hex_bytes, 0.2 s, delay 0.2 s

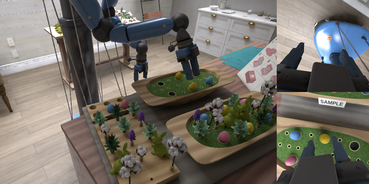R 244 389 709, 33 89 -32, -69 0 -72, 47. L 30 657 1113, 0 100 0, -59 0 -81, 94. Base. Camera 1339, 1 57 82, 100 -2 0

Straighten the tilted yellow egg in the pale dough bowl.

8058068078008008007F5800800800800800800000800800800
